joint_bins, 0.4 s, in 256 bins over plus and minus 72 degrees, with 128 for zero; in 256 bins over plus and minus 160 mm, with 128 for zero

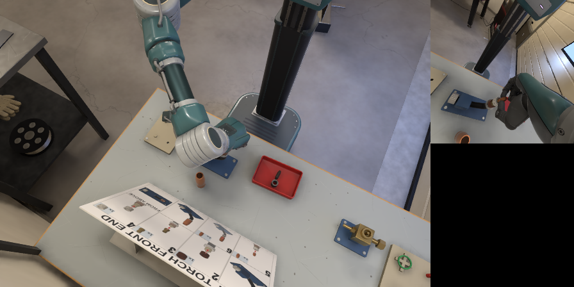R joints 86 9 -98 60 123 -100 -120, 509 36 153, -1 0 -100, -99 16 1, 0, tips 18 34 106, 19 56 108, 7 44 71, -10 41 63, -21 39 57. Torso joints 779. Camera 801 180 863, -36 -21 -91, -50 86 -1

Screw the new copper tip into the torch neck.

126 148 132 150 132 164 181 0 128 129 128 127 127 128 128 128 125 128 128 125 129 129 127 128
